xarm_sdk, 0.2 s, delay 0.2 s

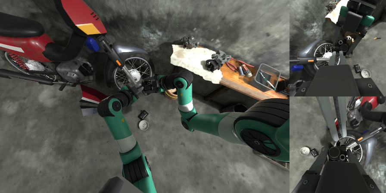R 361 -285 53, 66 8 -74, 56 -72 42, 61. L 374 -243 100, 1 -76 -65, -90 27 -33, 11. Base. Camera 229 -48 578, 19 -31 -93, -86 -51 0
right.set_servo_cartesian([361.1, -284.9, 53.2, 150.6, -31.5, 54.4])
right.set_gripper_position(646)
left.set_servo_cartesian([374.4, -243.4, 99.7, -153.0, -43.4, -126.2])
left.set_gripper_position(115)
base.move(0.0, 0.0, 0.0)

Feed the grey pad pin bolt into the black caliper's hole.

right.set_servo_cartesian([361.0, -285.4, 55.0, 150.4, -31.5, 54.5])
right.set_gripper_position(542)
left.set_servo_cartesian([376.7, -243.5, 98.7, -153.2, -43.9, -126.5])
left.set_gripper_position(4)
